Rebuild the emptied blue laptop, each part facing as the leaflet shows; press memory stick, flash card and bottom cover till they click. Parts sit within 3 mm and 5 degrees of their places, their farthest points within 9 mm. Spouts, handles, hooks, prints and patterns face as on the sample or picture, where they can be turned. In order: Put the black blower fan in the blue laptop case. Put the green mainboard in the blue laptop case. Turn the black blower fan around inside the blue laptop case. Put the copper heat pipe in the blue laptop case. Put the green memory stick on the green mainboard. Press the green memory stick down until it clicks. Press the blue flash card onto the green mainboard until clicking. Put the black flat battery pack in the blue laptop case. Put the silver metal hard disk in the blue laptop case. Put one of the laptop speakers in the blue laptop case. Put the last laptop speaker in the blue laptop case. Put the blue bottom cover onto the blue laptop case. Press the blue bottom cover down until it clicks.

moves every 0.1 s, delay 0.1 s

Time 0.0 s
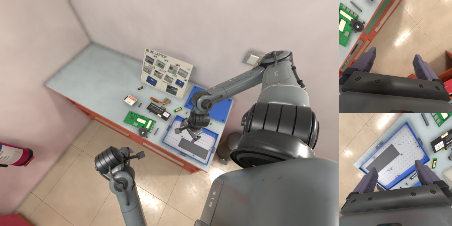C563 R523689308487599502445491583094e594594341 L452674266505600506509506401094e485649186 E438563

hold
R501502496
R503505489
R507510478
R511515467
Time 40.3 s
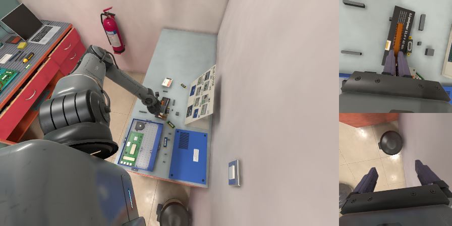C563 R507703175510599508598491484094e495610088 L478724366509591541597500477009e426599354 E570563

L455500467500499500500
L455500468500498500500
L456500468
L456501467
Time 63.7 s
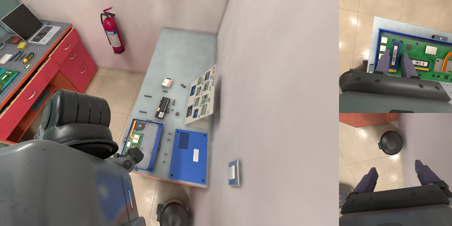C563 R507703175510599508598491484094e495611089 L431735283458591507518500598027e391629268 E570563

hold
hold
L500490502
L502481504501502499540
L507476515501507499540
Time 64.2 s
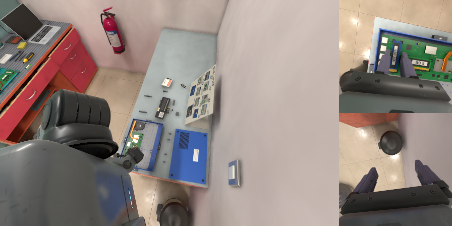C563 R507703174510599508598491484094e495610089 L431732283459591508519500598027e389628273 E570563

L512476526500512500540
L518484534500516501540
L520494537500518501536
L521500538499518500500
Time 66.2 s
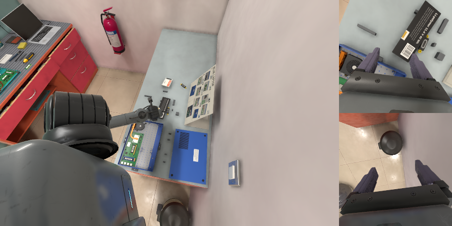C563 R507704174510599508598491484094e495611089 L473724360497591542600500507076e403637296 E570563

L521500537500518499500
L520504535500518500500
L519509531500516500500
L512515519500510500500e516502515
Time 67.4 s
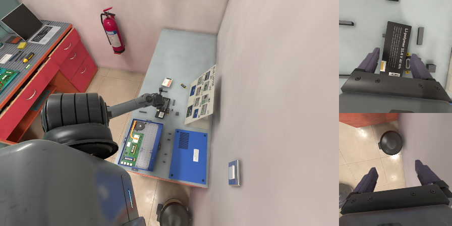C563 R507704175510599508598491484094e495611089 L485732382512591540596500471076e416640311 E570563

L499510499
L500505500
L500502500
hold
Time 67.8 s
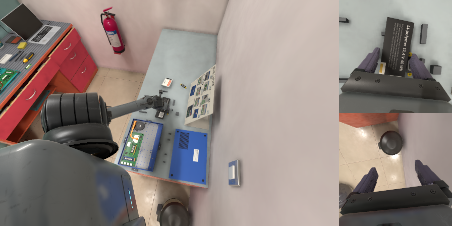C563 R507704175510599508598491484094e495611089 L485736382513590540595499470076e418640311 E570563

L500500500500500500479
hold
hold
hold
hold
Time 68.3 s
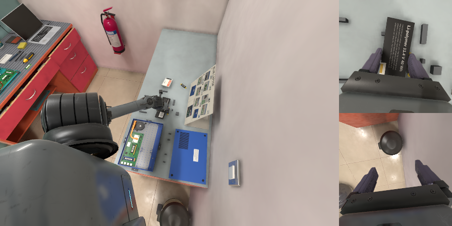C563 R507704175510599508598491484094e495611089 L485737382513590541595499470065e418640311 E570563

hold
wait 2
L500491499
L499482497
L495474488500499500500e482496489
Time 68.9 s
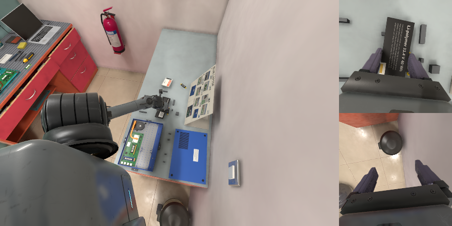C563 R507704174510599508598491484094e495611089 L485734382514590541595499470065e417640311 E570563

L491472475500498500500e475495481
L486482461500498500500e471493478
L483494454500498500500e471491478
L483500452500497500500e473489479
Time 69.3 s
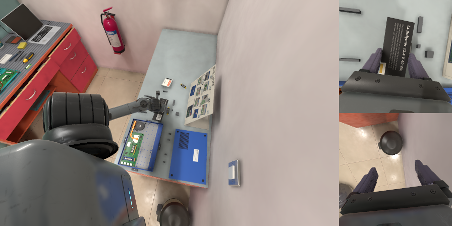C563 R507704175510599508598491484094e495611089 L480725366512590541596499473065e403636302 E570563

L483500451500497500500e475487482
L483500451500497500500e476486485
L482500451500497500500e479486488
L482501452500497500500e482486490
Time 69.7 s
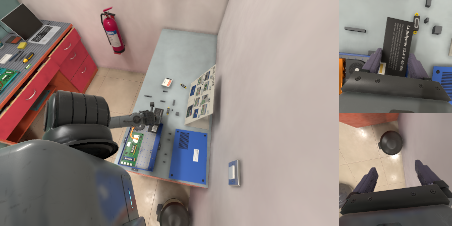C563 R507704175510599508598491484094e495611089 L473725347510590541597499477065e395631296 E570563

L483502453500498500500e486488492
L484507457500498500500
L486514464500498501500
L493518478
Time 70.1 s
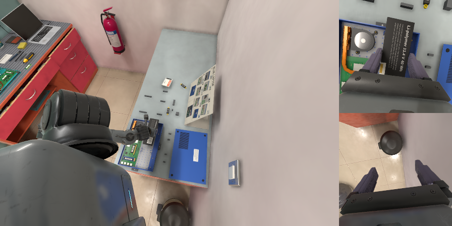C563 R507704174510599508598491484094e495611089 L465728326509591542598500480065e389627291 E570563

L498517492500499500500
L500510499
hold
hold
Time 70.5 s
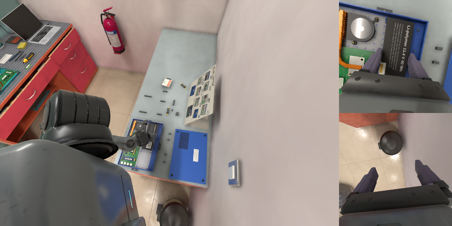C563 R507704175510599508598491484094e495611089 L465733323508591542598500481065e391629290 E570563

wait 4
L500500501
hold
hold
L500499500
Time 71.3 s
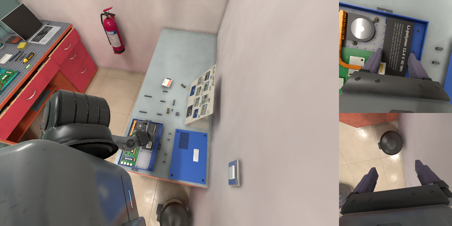C563 R507704175510599508598491484094e495611089 L465733324508591542598500481065e391629290 E570563

hold
L500501500
L499504501
L499506501
L500506500
L500505500500500500510
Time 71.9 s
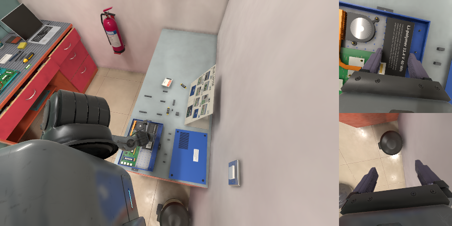C563 R507704175510599508598491484094e495611089 L464734324508591542598500481065e391629290 E570563

L500502500500500500504
hold
hold
hold
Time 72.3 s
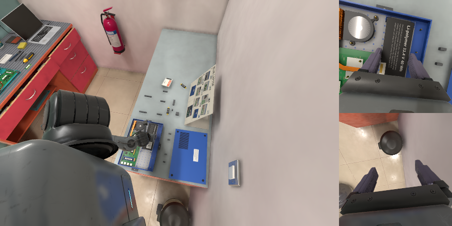C563 R507704175510599508598491484094e495611089 L465736324508590542598500481073e392630290 E570563

hold
hold
hold
L500495500
L500489500
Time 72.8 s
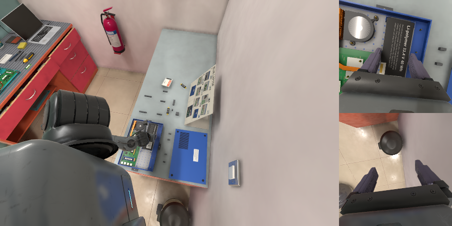C563 R507704175510599508598491484094e495611089 L464735324508591542598500481069e392630290 E570563

L499483500e492493500
L500478500e491491500
L500478500
L500482501
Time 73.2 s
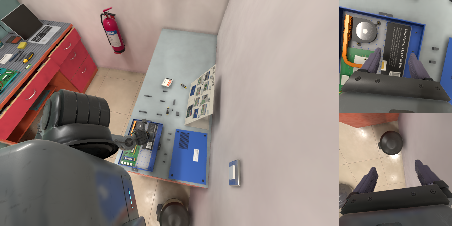C563 R507704174510599508598491484094e495611089 L464727324508591542598500481069e389627290 E570563

L500491500
hold
hold
L500500500
